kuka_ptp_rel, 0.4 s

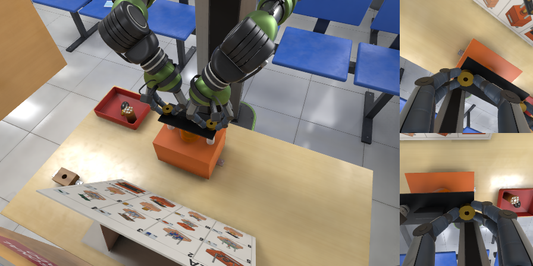R joints -17 8 90 35 -85 112, 501 -30 189, -1 -4 -100, -6 -100 4, 19, tips 0 -19 145, 12 17 146, -12 17 146. L joints -9 6 94 33 -81 118, 518 95 190, -1 4 -100, 32 -95 -4, 19, tips 0 19 144, 12 -17 146, -12 -17 145. Torso joints 805. Base. Camera 888 181 693, -54 -17 -82, -28 96 -2

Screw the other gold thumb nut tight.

R: PTP_REL {A1 -5.08, A2 -3.67, A3 4.34, A4 -24.18, A5 14.96, A6 44.01}
R: GRIP(3.6)
R: SET_thumb({thumb_x 0.0, thumb_y 2.4, thumb_z -1.4})
R: SET_index({index_x 0.0, index_y -1.7, index_z -0.4})
R: SET_middle({middle_x 0.0, middle_y -1.9, middle_z -0.5})
L: PTP_REL {A1 -0.54, A2 6.81, A3 -9.07, A4 -0.31, A5 -21.89, A6 -31.93}
L: GRIP(3.0)
L: SET_thumb({thumb_x 0.0, thumb_y -13.1, thumb_z -7.9})
L: SET_index({index_x 0.0, index_y 10.4, index_z -5.4})
L: SET_middle({middle_x 0.0, middle_y 9.7, middle_z -5.4})
